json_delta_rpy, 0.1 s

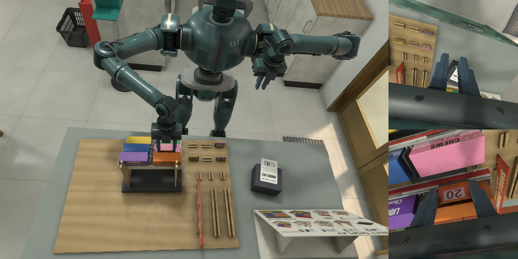R 522 -184 213, 27 2 -96, -6 100 0, 49. L 300 168 385, -1 -1 -100, -8 100 -1, 16. Base. Camera 984 -133 1086, -54 5 -84, -3 100 9

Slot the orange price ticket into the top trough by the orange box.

{"right": {"position": {"x": 0.3, "y": 0.0, "z": -2.5}, "grip": 0.35}}
